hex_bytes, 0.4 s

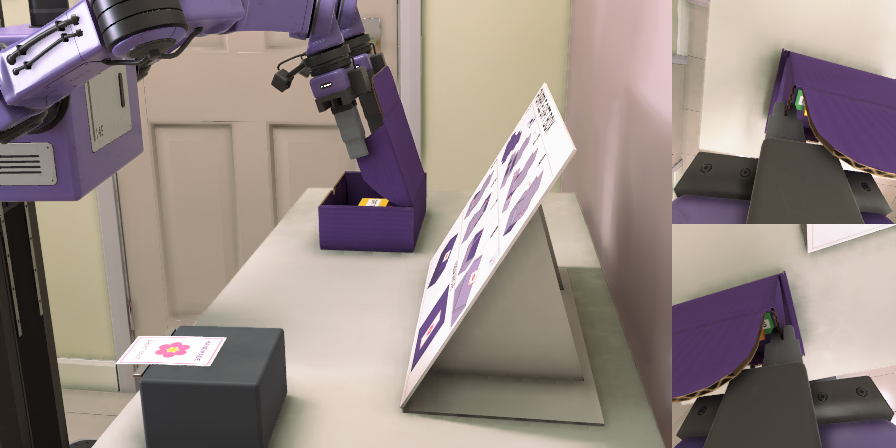R 26 259 1213, 30 95 -6, -26 2 -96, 2. L 65 259 1406, 30 95 -6, -14 -1 -99, 2. Base. Camera 1198, -1 30 95, 100 3 0

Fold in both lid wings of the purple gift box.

68E82F8E9817BA2765FEA68E7C88F47C9BAD88EFFF800800800
